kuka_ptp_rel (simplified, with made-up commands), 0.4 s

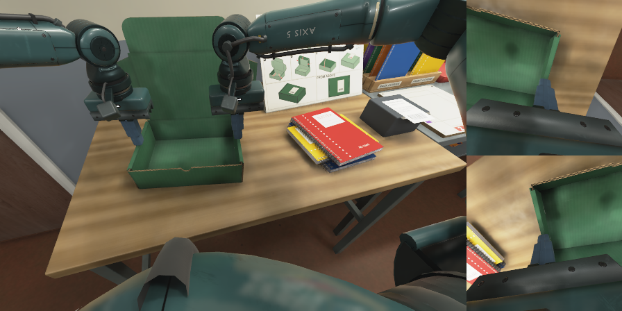R joints 114 28 -113 95 -71 81 -111, 467 -122 87, 0 -5 -100, 15 99 -5, 0. L joints 114 25 -116 86 113 -77 45, 505 119 86, 1 1 -100, 16 99 1, 0. Torso joints 267. Base. Head -14 46. Camera 103 -19 397, 68 -17 -72, -24 -97 0

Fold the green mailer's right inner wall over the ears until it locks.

R: PTP_REL {A1 1.14, A2 1.32, A3 1.45, A4 0.53, A5 1.18, A6 0.46, A7 -0.11}
R: GRIP(20.0)
L: PTP_REL {A1 0.15, A2 0.20, A3 0.01, A4 0.34, A5 -0.05, A6 0.05, A7 0.14}
